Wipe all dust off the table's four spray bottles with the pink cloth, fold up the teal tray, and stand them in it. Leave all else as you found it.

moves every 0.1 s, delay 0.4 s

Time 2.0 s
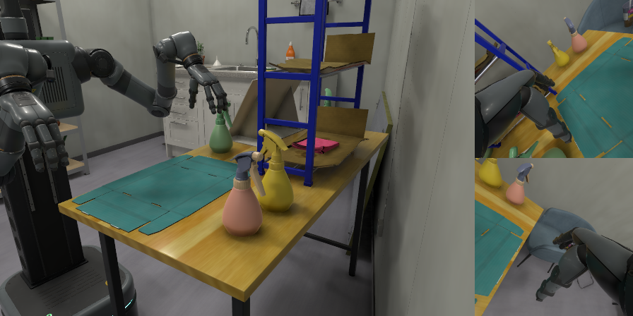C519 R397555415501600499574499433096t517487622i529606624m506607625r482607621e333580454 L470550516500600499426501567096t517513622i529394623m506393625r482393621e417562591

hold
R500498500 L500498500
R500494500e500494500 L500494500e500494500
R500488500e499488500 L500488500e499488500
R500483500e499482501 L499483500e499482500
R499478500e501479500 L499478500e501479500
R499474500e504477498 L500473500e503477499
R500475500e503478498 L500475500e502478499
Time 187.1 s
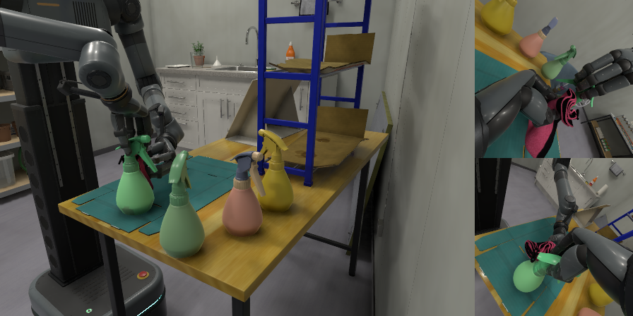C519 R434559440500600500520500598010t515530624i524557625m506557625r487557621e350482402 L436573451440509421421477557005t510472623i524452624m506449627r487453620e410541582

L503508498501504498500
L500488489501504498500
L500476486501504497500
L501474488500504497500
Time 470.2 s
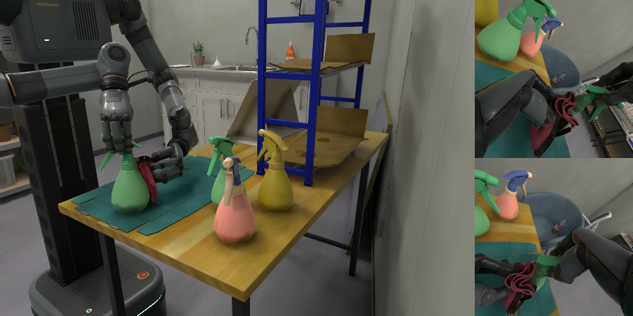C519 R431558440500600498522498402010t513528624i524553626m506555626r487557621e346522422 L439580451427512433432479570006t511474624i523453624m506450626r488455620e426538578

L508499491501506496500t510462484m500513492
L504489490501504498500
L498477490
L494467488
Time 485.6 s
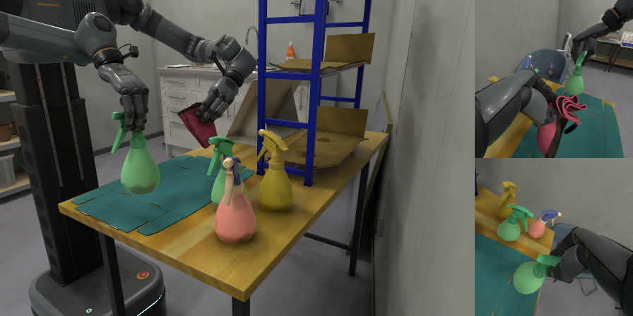C519 R441541435500600500573500431011t514527624i524554626m506555626r487556621e347479401 L473547480436576488482501598005t513474623i523453624m506451626r488457619e459506589

hold
L499500500t505480495i499510496
L499500501
L499500501
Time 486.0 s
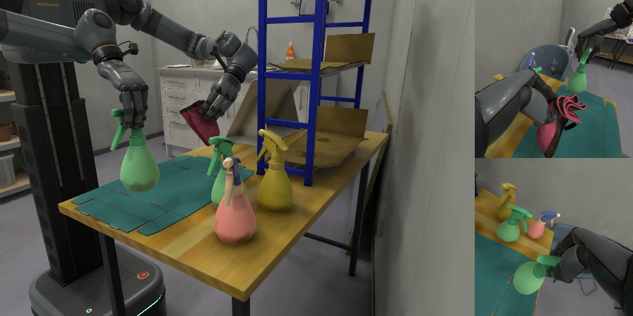C519 R440541435500600500573500431010t513527624i524554626m506555626r487556621e347479401 L473547480437577488482500598007t513474624i524452624m506450626r488455620e459506589

hold
hold
hold
hold
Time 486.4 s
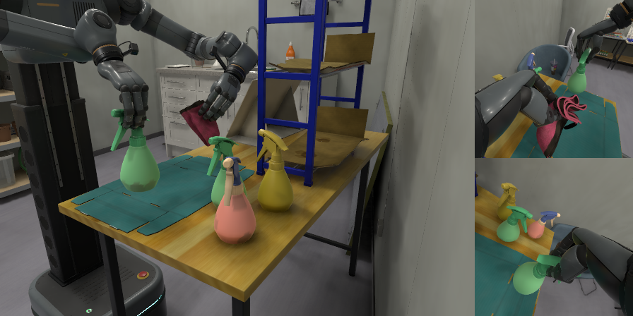C519 R440541435500600500573500431010t513528624i524554626m506555626r487557621e347479401 L473547480437577488482501598007t513475624i523453624m506451626r488455620e459506589

R510506496503499505500 L497495507497493503500
R522513491507499512500 L494489515492485505500
R534519486511498518500e539498509 L492484524486478508500t506478494i499510495m500508496e470491552
R541523483514497521500 L489480530483473510500t506473492i499513494m500509495r500501500e458489559
R541520478512493517500 L488482535482477511500t507469490i499515493m500510495r500501499
R534514473508489509500 L489486538483486509500t507466488i499517492m500512494r500502499
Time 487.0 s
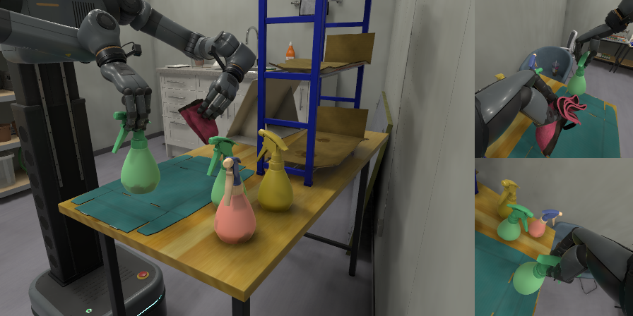C519 R444544433491600505573510432010t513528624i524554626m506555626r487556621e352479402 L471544483436573477472505596007t513475624i523453624m506451626r488455620e455505596

R525505463503484497500 L493492541486500507500t508463486i499518491m500513493r500502499
R516498454498480487500 L499497543490513503500t508462484i498520489m500513492
R509493448494476479500 L510499539497520499500
R507492447493474475500 L521499534505522495500
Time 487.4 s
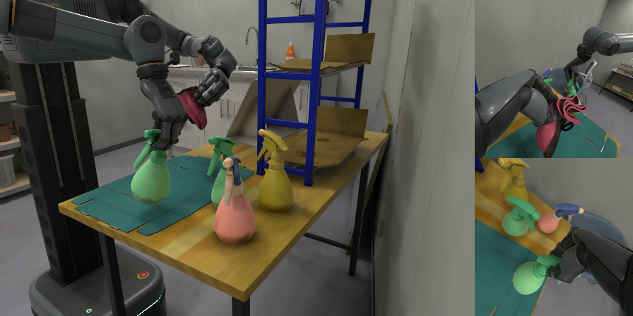C519 R459552426467593518572537442010t513528624i524554626m506555626r487557621e367480408 L468537494439557444444519580006t512474624i523453624m506450626r488455620e441503614

R505500457494479479500e471504490 L535499527515520489500i498521489
R503510470496486485500e484505495 L545499519522516485500
R501517485498492492500e493507499 L542499513522511486500
R499519494e497511502 L531499509517507489500
